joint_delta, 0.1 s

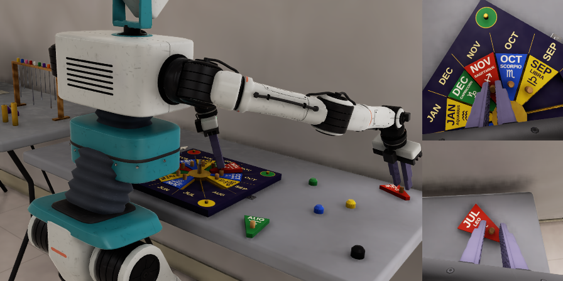R joints 72 48 -76 44 -103 52 10, 679 -533 43, 48 -11 -87, -22 -97 0, 26. L joints 96 14 -111 107 76 -59 48, 413 -36 51, 19 -20 -96, -77 -64 -2, 11. Torso joints 298. Base. Camera -773 -906 573, 76 58 -29, 62 -79 4

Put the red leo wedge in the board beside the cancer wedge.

R492494499492499491503500 L497496499493508496494489 B500500500
